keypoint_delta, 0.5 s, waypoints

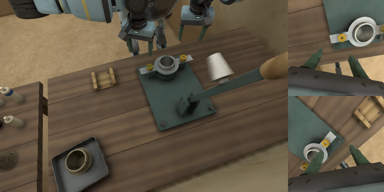R -31 450 457, 1 100 -1, -95 1 30, 74. L 181 448 524, 0 100 0, -99 0 12, 74. Base. Camera 602, -3 88 48, 100 4 0

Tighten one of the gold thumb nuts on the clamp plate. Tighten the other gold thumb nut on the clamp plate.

R450469527535499489466500511 L525468548463500507534501499 B500500500
